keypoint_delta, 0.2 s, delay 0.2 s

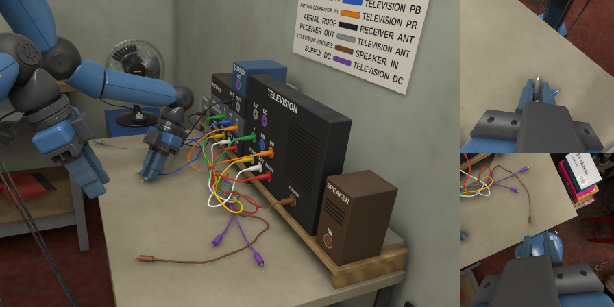R -206 329 554, 42 91 5, 12 0 -99, 27. L -196 508 922, -33 84 -42, -78 0 63, 19. Base. Camera 1308, 2 43 90, 100 -5 0

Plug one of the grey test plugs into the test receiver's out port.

R500500500 L500501501500499498500499498 B500500500
